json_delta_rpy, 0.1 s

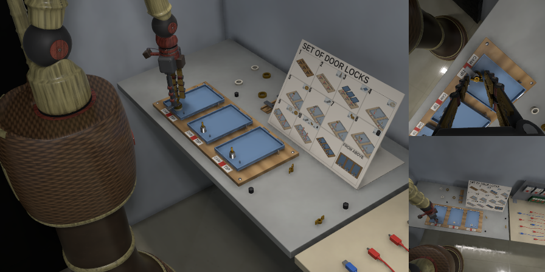R 393 175 893, 0 0 -100, 56 83 0, 40. Base. Camera 86 -1443 1959, 19 77 -61, 95 -31 -10

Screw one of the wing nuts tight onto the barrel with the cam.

{"arm": {"position": {"x": 0.2, "y": 0.0, "z": 0.4}, "rotation": {"roll": 0.0, "pitch": 0.0, "yaw": 12.0}}}
